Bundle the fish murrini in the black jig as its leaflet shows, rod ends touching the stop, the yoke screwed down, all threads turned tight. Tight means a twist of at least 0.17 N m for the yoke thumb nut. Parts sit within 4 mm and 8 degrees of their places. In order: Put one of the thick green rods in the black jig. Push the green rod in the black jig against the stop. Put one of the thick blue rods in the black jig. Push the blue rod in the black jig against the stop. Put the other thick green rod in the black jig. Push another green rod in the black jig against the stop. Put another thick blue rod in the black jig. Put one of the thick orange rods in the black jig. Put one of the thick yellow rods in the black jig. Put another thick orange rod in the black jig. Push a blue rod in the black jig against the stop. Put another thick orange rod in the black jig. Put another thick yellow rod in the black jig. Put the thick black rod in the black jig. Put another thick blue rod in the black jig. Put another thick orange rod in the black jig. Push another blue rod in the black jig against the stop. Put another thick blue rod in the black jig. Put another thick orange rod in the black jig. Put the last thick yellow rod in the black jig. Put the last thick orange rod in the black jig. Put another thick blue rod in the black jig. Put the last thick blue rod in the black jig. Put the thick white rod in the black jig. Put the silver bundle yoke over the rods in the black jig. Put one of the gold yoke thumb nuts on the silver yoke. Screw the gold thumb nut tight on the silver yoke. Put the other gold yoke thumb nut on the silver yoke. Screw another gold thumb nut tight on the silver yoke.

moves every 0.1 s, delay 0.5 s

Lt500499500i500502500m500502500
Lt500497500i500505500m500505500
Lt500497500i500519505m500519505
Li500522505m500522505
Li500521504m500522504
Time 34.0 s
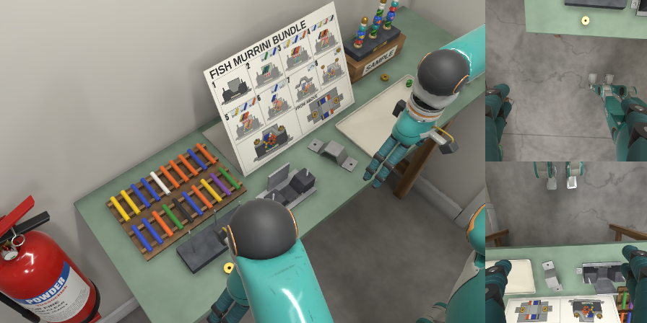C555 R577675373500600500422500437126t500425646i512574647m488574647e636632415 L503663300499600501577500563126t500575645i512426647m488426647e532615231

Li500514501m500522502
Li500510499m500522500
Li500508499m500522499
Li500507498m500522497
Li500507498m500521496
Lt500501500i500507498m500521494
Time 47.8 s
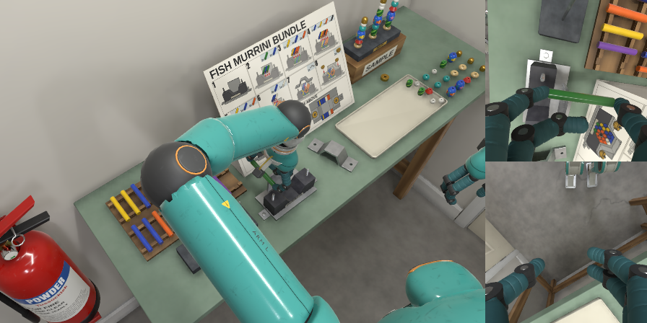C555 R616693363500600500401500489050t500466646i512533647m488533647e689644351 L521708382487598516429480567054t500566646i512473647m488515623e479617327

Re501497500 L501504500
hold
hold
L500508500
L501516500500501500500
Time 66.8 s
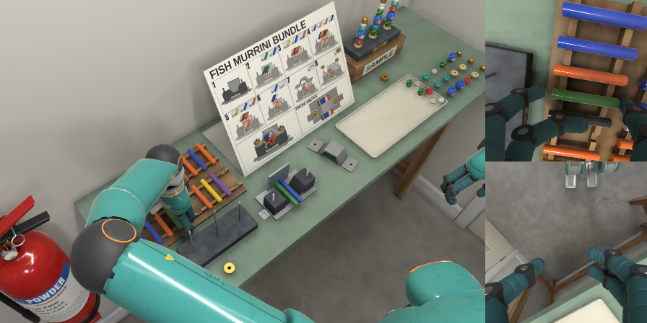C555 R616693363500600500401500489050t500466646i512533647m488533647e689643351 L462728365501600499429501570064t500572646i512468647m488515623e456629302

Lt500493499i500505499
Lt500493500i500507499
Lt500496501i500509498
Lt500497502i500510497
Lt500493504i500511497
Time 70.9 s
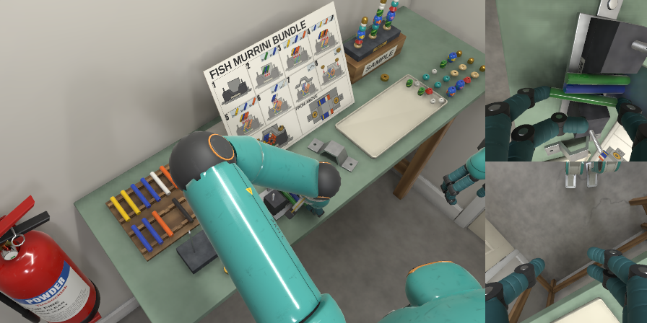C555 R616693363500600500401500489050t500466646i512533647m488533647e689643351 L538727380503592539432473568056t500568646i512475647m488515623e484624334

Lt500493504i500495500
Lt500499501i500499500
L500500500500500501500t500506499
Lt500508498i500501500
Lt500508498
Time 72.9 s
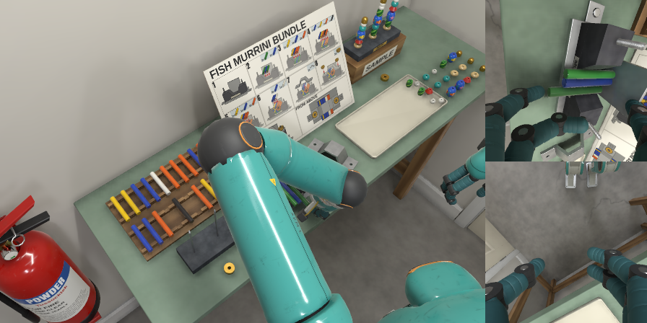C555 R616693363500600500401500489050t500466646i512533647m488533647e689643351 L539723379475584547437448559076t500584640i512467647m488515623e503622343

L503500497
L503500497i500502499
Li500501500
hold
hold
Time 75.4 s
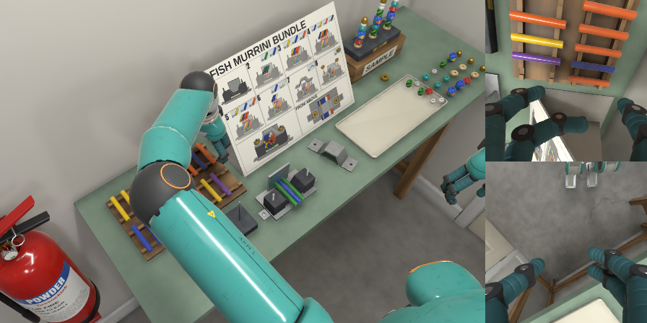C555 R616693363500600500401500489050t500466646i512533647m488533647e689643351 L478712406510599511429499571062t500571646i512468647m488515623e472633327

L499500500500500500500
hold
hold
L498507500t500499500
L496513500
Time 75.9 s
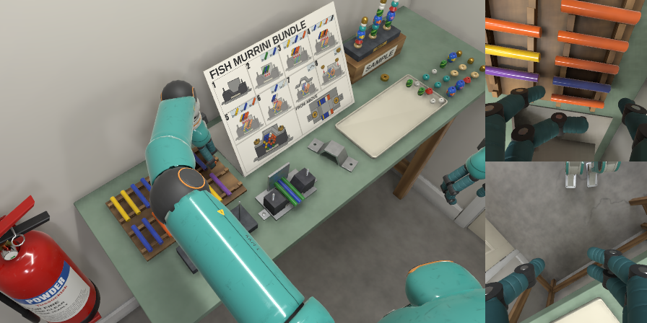C555 R616693363500600500401500489050t500466646i512533647m488533647e689643351 L474722408513599509429503571063t500572646i512468647m488515623e474642331

L497515501500499500500
L497513503
L499508502
hold
Lt500501500
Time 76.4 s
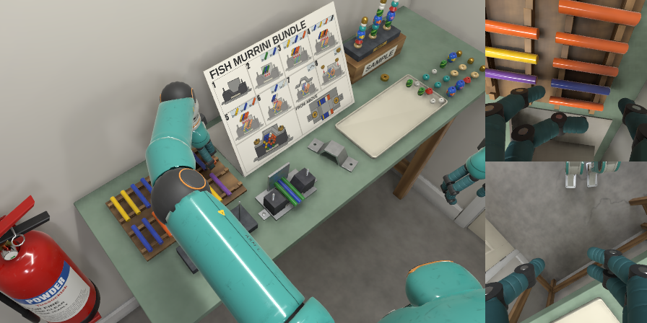C555 R616693363500600500401500489050t500466646i512533647m488533647e689643351 L473725408513599509429503571063t500571646i512468647m488515623e475645332

hold
Lt500495500i500508500
Lt500495500
Lt500495500
Lt500495500
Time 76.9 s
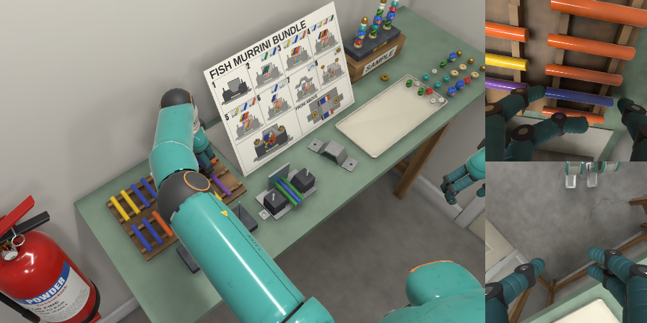C555 R616693363500600500401500489050t500466646i512533647m488533647e689643351 L472728409513599509429503570063t500571646i512468647m488515623e476647333

Lt500494499i500505499
Li500507498
Lt500497500i500510498
Lt500499502i500511497
Lt500495503i500511497
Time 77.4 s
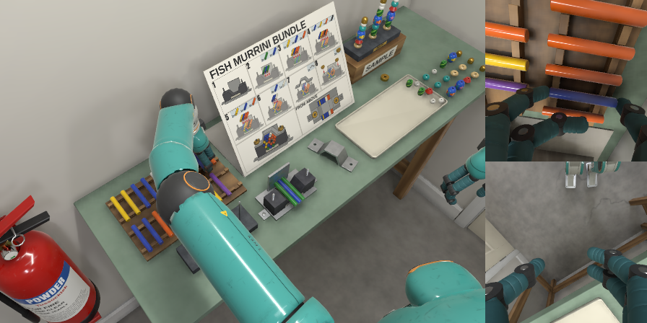C555 R616693363500600500401500489050t500466646i512533647m488533647e689643351 L472728409513599509429503570056t500567646i512473647m488515623e476647333

Lt500493504i500511497
hold
hold
hold
L501488500
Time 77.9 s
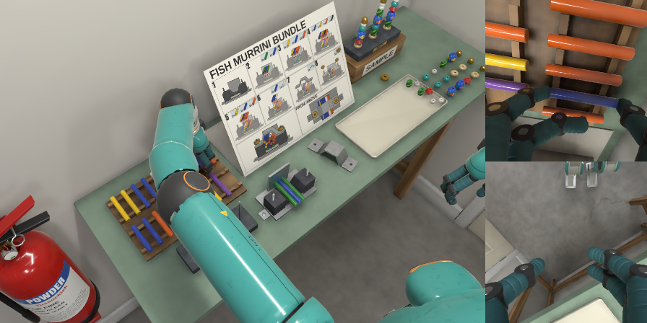C555 R616693363500600500401500489050t500466646i512533647m488533647e689643351 L472728409513599509429503570056t500568645i512476646m488515623e476647333

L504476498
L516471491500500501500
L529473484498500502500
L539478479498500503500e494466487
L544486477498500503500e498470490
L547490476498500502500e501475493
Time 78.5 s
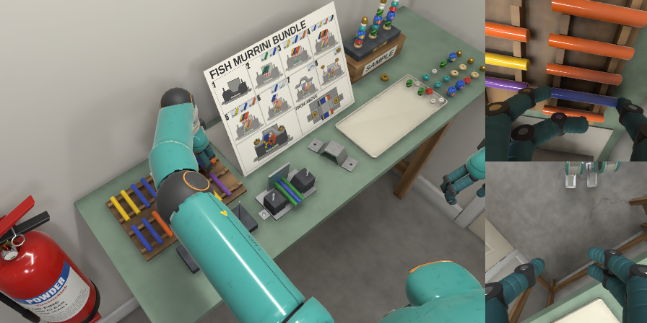C555 R616693363500600500401500489050t500466646i512533647m488533647e689643351 L473724409513599509429503570056t500568646i512476646m488515623e475644332

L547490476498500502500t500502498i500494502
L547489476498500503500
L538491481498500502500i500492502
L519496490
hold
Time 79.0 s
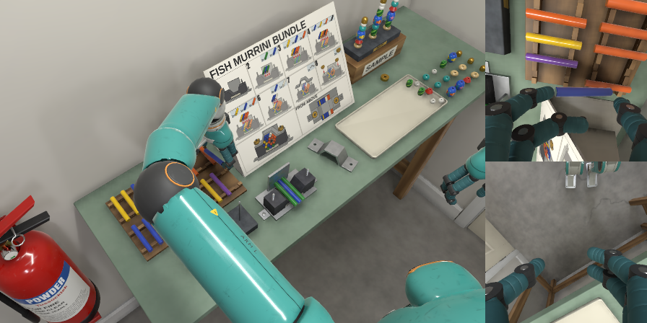C555 R616693363500600500401500489050t500466646i512533647m488533647e689643351 L491713399508599508429501570046t500562648i512483645m488515623e472627325

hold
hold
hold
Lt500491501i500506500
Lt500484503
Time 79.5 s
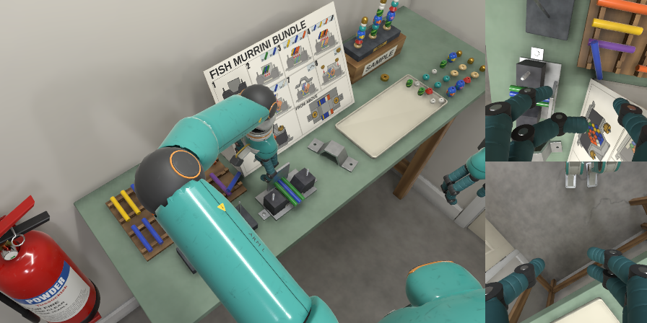C555 R617693363500600500401500489050t500466646i512533647m488533647e689643351 L509708389505600506429499570053t500566645i512476647m488515623e474620324

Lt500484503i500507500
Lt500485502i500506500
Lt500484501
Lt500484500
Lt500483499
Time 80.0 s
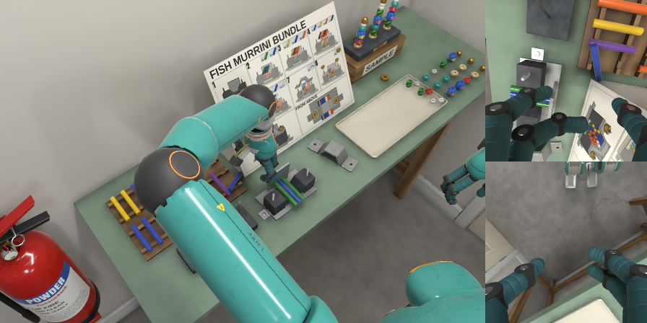C555 R616693363500600500401500489050t500466646i512533647m488533647e689643351 L509709389505600505429500570044t500558647i512479647m488515623e474621324

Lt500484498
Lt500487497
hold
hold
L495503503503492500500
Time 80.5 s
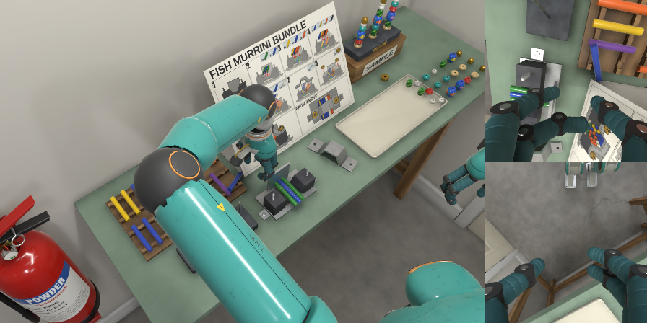C555 R616693363500600500401500489050t500466646i512533647m488533647e689643351 L509709389505600505429500570016t500534649i512485647m488515623e474621324

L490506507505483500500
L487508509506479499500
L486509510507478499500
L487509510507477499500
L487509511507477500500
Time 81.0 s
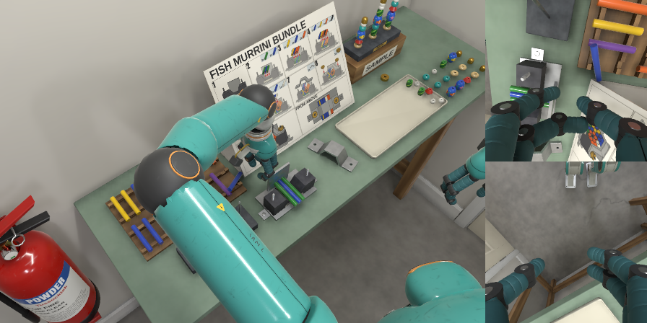C555 R616693363500600500401500489050t500466646i512533647m488533647e689643351 L508709390505600507425499567004t500521646i512485647m488515623e474621324

L486514510506478500500
L487519509506479499500
L491521506505485500500
L495521504503492500500
L499513502501497500500
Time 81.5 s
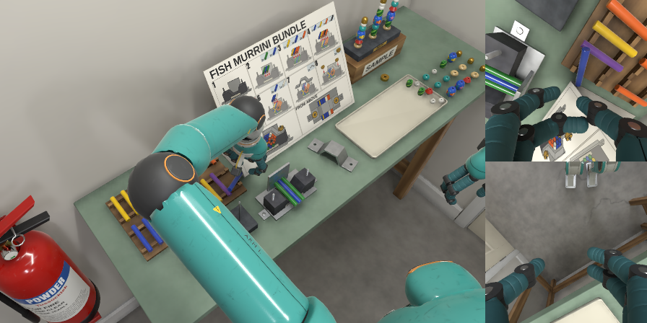C555 R616693363500600500401500489050t500466646i512533647m488533647e689643351 L501714396501598521405494530003t500521645i512485647m488515623e473621323

L500504500
hold
hold
hold
hold
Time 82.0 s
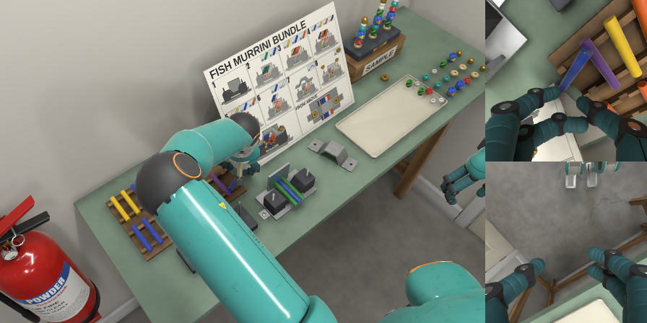C555 R616693363500600500401500489050t500466646i512533647m488533647e689643351 L497724399496596527400494506003t500521645i512485647m488515623e474625326

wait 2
L499500499
hold
L500500500
hold
L501502500
L501504500
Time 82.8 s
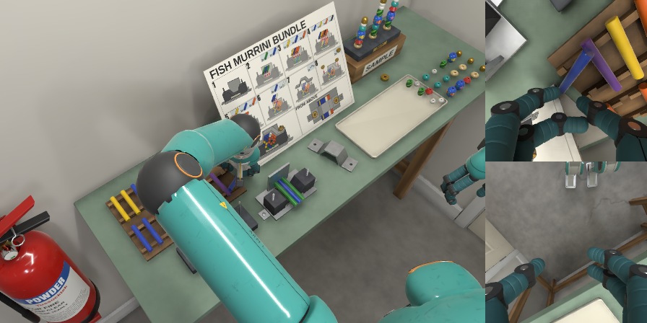C555 R616693363500600500401500489050t500466646i512533647m488533647e689643351 L497724399496596527400494506003t500521645i512485647m488515623e474625326

L501505499
L500505499
L500505499e502500502
L500505500e503499502
L501504500
L501505500
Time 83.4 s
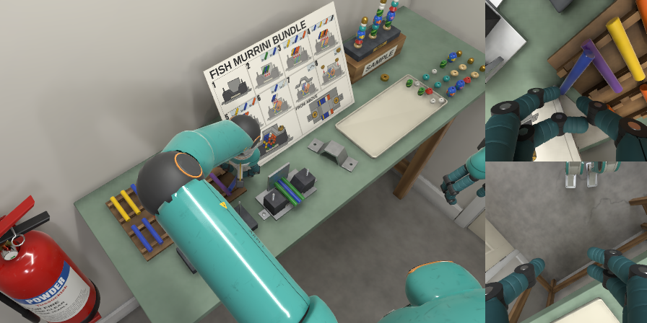C555 R616693363500600500401500489050t500466646i512533647m488533647e689643351 L497725399496596527400494506003t500521645i512485647m488515623e474626326

L500506500
L499505500
L500504500e496507499
L500504500e494509498
L499504500
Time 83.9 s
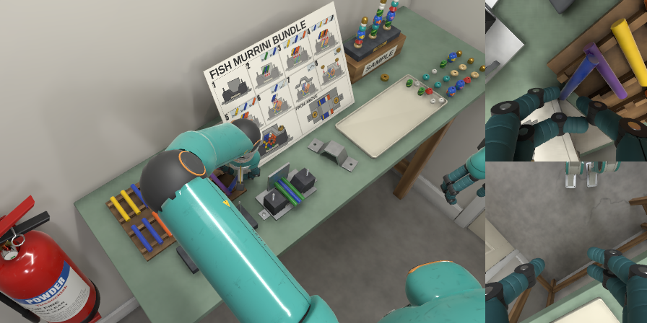C555 R616693363500600500401500489050t500466646i512533647m488533647e689643351 L497727398496596527400494506003t500521645i512485647m488515623e475626328

R500500500 L500500500
Lt500499499
Lt500498499
Lt500497499
Lt500500501
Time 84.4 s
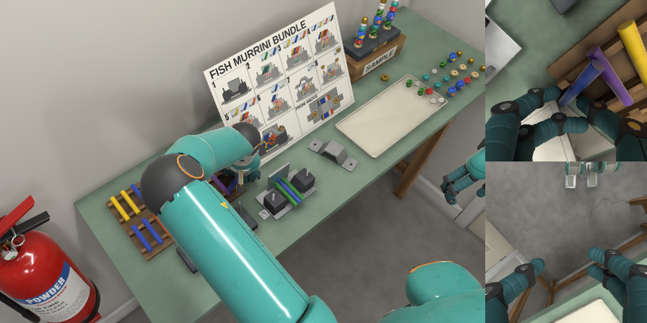C555 R616693363500600500401500489050t500466646i512533647m488533647e689643351 L497730398496596527400494506003t500520645i512485647m488515623e474629327

Lt500501501
Lt500497501i500505500
Lt500490499i500507500
Lt500487498
Lt500486496
Lt500485494
Li500504499
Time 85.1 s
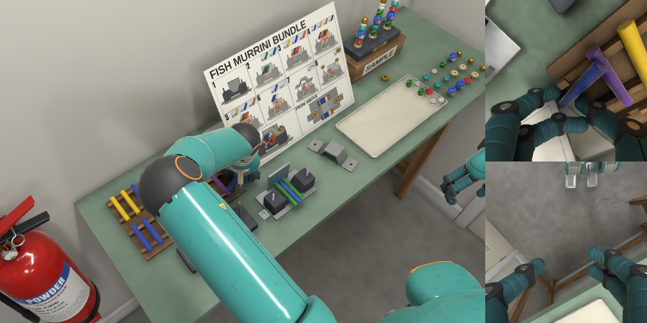C555 R616693363500600500401500489050t500466646i512533647m488533647e689643351 L497730398496596527400494506002t500519645i512485647m488515623e473629327

Lt500490494i500507497
Lt500494496i500510496
Lt500498497i500513494
Lt500501499
hold
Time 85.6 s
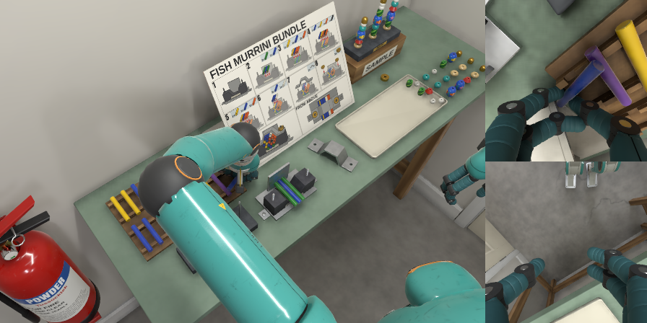C555 R616693363500600500401500489050t500466646i512533647m488533647e689643351 L497730398496596527400494506000t500510644i512489648m488513625e473629327

hold
L498495498
L497490496
L498486496t500499502i500499501
L498486496t500497501
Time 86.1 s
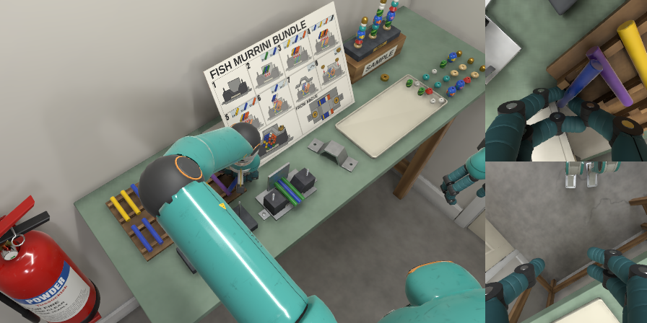C555 R616693363500600500401500489050t500466646i512533647m488533647e689643351 L497730398496596527400494506000t500513643i512492646m488514623e474629327

L499486496t500493500i500498501
L499487497t500489497
L500492499t500488495i500503499
Lt500492496i500505498
L500500500
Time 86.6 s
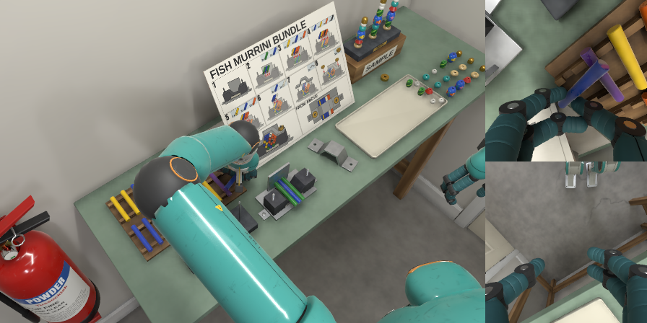C555 R616693363500600500401500489050t500466646i512533647m488533647e689643351 L496725397496596527400494506000t500515645i512492647m488514623e472626324

hold
L500500500499501500500t500507502
L500501499497508501500t500511503i500507497
L500503499494515502500t500513503i500509496
L500504499493517503500t500506501i500505498
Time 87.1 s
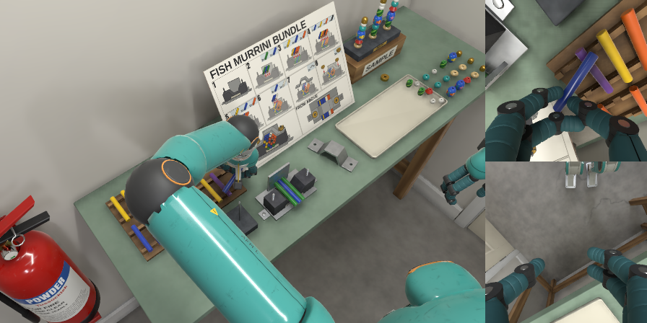C555 R616693363500600500401500489050t500466646i512533647m488533647e689643351 L496721396496596527400494506000t500509644i512489648m488513625e471624323

L500504499492517503500t500498499i500499500
L501503499493517503500t500494499i500496502
L500502499496511502500t500494499
Li500497502
L500500499500501500500i500498501
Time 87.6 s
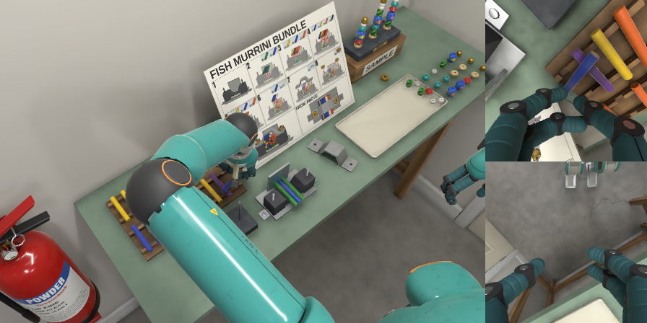C555 R616693363500600500401500489050t500466646i512533647m488533647e689643351 L496722396497598522403492522000t500521647i512496645m488515623e471626324

Lt500498499
L500500500
L499499500498501501500t500503499i500490500m500468523
L498497498493503502500m500473523
L498496497488505503500m500472518
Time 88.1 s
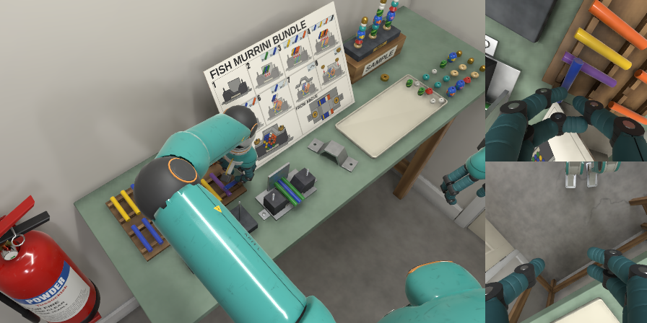C555 R616693363500600500401500489050t500466646i512533647m488533647e689643351 L496723395497599514409491541000t500516646i512493646m488514623e472628326

L497496497486506504500t500501500
L497497497485506504500
L498499497485506504500
L498500497486506505500
L497500497486507505500
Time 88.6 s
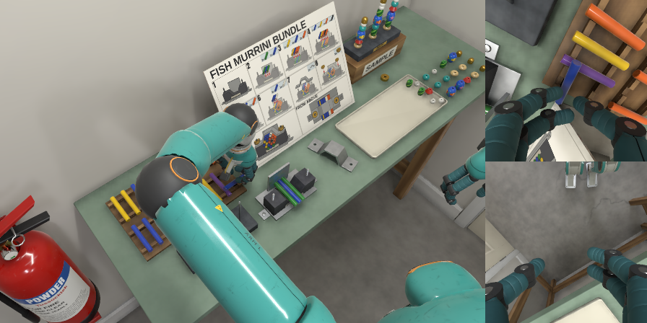C555 R616693363500600500401500489050t500466646i512533647m488533647e689643351 L495722394495600507411492545013t500518645i512485647m488491644e475629328

L497501497486506504500
L497502497486506504500
L497501498488505504500
L499501499493503502500
hold
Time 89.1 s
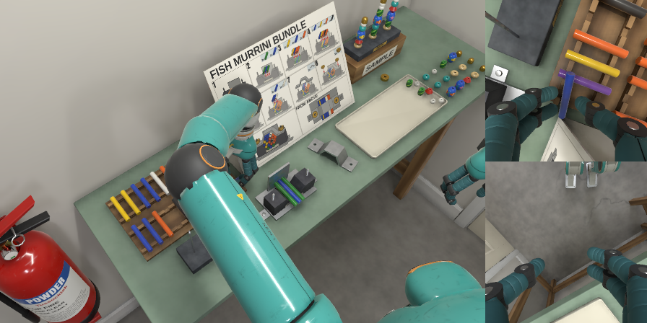C555 R616693363500600500401500489050t500466646i512533647m488533647e689643351 L493721392486597481417499556019t500519645i512482647m488483646e485634337

hold
hold
L500503500502500500500
L499505499503499500500
L499505499502499500500
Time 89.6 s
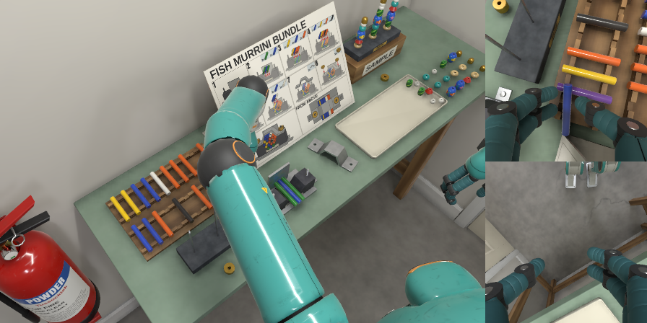C555 R616693363500600500401500489050t500466646i512533647m488533647e689643351 L492722390478591464422506563019t500519645i512482647m488483646e492640343

L499504500502499500500
L500505500
L499505500
L500505500
L500504500
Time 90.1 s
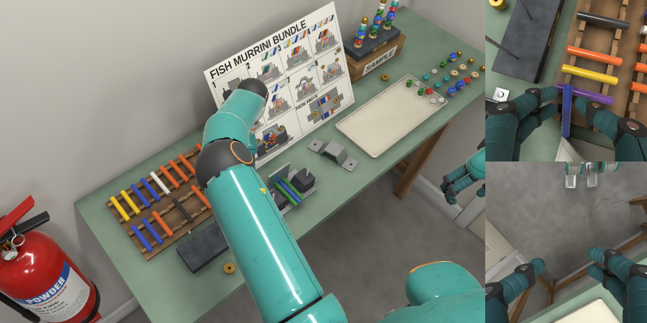C555 R616693363500600500401500489050t500466646i512533647m488533647e689643351 L491723390479592466422504562019t500519645i512482647m488483646e491639342

L500505500
L500504500
L500500500
Lt500501501
L499499499
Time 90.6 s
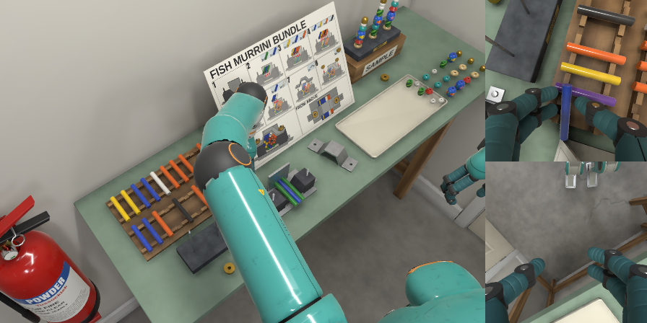C555 R616693363500600500401500489050t500466646i512533647m488533647e689643351 L491726390479592467421504562019t500519645i512482647m488483646e491640342

hold
hold
hold
L500500500500500499500t500499500i500501500
L500500500499502496500t500496499i500503499m500503499
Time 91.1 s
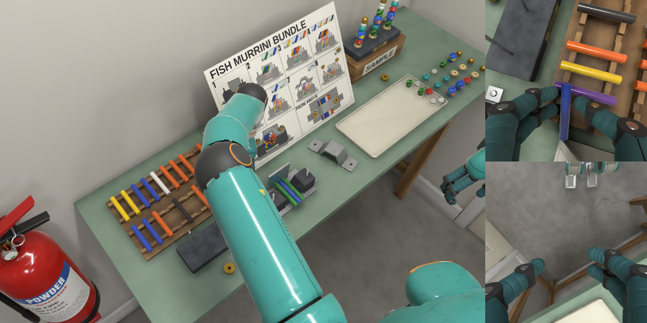C555 R616693363500600500401500489050t500466646i512533647m488533647e689643351 L492726390479592467421504562019t500518645i512482647m488483646e491641342

L500501501498503494500t500492497i500506498m500506498
L500501502498503494500t500490496i500508497m500508497
L501500502498503493500t500502501i500499501m500499501
L500500501498504493500
L500501500498504494500t500508503i500496502
L500501500498502495500t500503501
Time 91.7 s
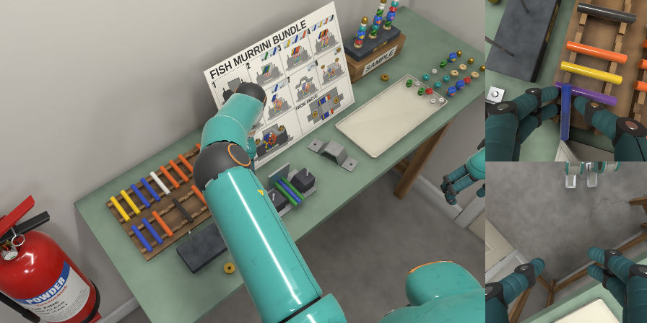C555 R616693363500600500401500489050t500466646i512533647m488533647e689643351 L491726390481592467422506563017t500517645i512483647m488483646e490641342

L500502500499501497500i500499500
L500503500
L499502500500501499500
hold
hold
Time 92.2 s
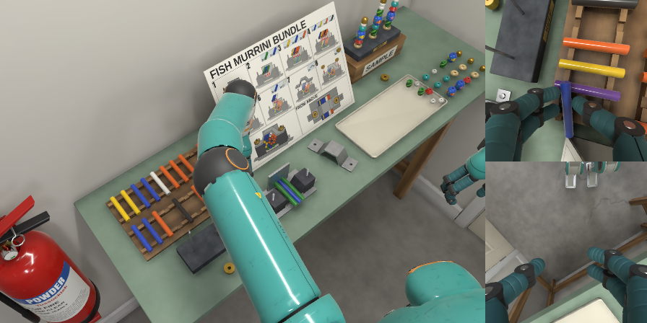C555 R616693363500600500401500489050t500466646i512533647m488533647e689643351 L492726390490593464428519567016t500517645i512484647m488485646e490645342

hold
Lt500495500i500505500m500505500
hold
Lt500495500i500505500m500505500
Lt500500499i500501500m500505500
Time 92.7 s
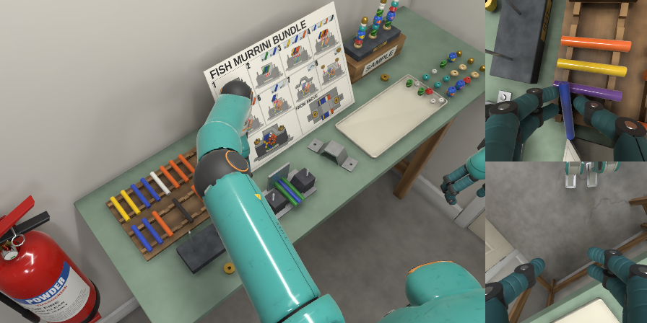C555 R616693363500600500401500489050t500466646i512533647m488533647e689643351 L491727390492593463430521568016t500517646i512484647m488484647e490646342

Lt500499499i500502499m500501499
Lt500494498i500505498m500503498
Lt500490496i500507497m500506497
Lt500488496i500509497m500508497
hold
hold
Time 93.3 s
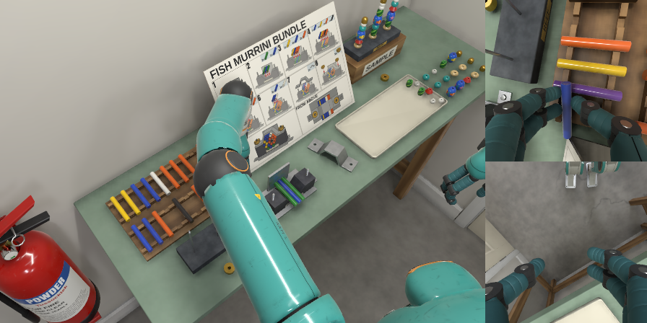C555 R616693363500600500401500489050t500466646i512533647m488533647e689643351 L492727390492593463430521568010t500515646i512487647m488489647e490646342

L500492499i500509496
L501482499500499500500
L503472499501497500500
L507470497501493500500
L516475494503484499500
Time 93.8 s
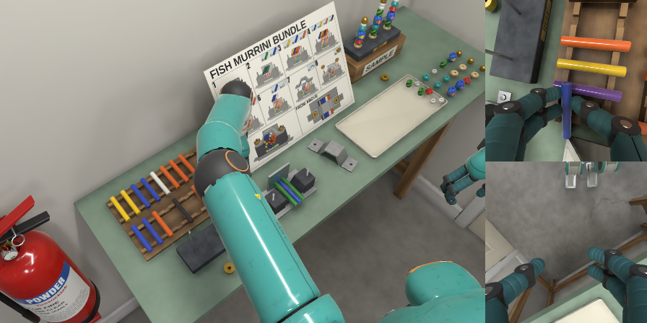C555 R616693363500600500401500489050t500466646i512533647m488533647e689643351 L491727390492593463430521568007t500513645i512488647m488489646e490646342

L525484491505476499500
L528490489506472499500
L529493489507471499500
L529495490507471500500
L530496489506471500500e490481485
